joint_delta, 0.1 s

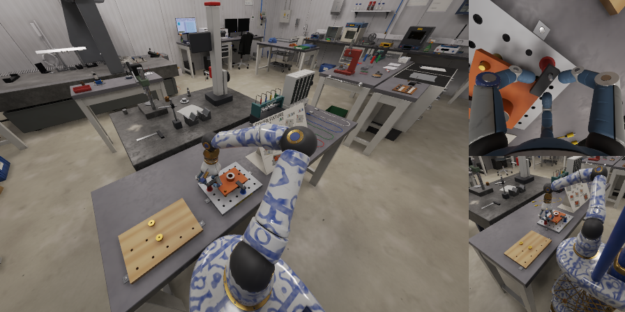R joints 75 53 79 114 -53 63 20, 456 -107 56, 3 11 -99, 99 12 4, 40, tips 0 -28 133, 24 14 133, -23 14 133. Torso joints 525. Base. Camera 5 100 685, 57 -45 -68, -62 -79 0

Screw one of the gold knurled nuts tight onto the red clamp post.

R503496506498506505497501t500500500i500500500m499500500 B500500500
